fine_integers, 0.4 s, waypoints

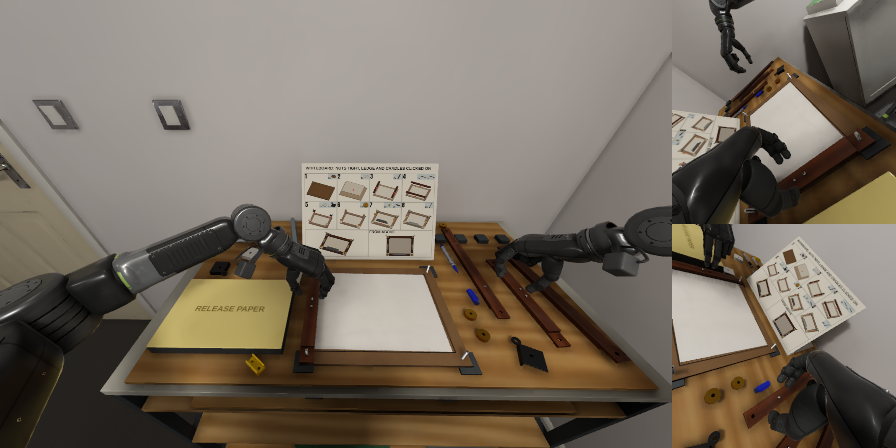R 462 -398 145, 0 0 -100, 82 57 0, 40, tips 15 19 125, 24 74 126, 7 75 125, -10 40 66, -22 39 60. L 478 60 82, 1 -1 -100, 3 100 -1, 40, tips 15 -19 124, 24 -74 126, 7 -74 126, -10 -41 65, -22 -39 57. Base. Head 0 30. Camera 136 -2 530, 81 0 -59, 0 -100 0
46193,-39793,14488,-14630,-27794,-79,3991,1484,1948,12453,2372,7421,12559,655,7457,12546,-988,4007,6594,-2155,3946,5953,47761,5968,8210,498,31351,-185,3990,1482,-1943,12425,2369,-7424,12553,658,-7443,12564,-976,-4116,6486,-2173,-3910,5746,0,0,0,-16,5231

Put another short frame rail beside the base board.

46193,-39795,14485,-14632,-27795,-80,4025,1497,1916,12457,2369,7428,12561,657,7464,12509,-965,4009,6622,-2109,3969,5967,47706,5984,11603,500,31448,-171,3961,1462,-1924,12425,2364,-7379,12549,655,-7469,12560,-976,-4017,6581,-2076,-3910,5972,1,1,-2,-34,5224
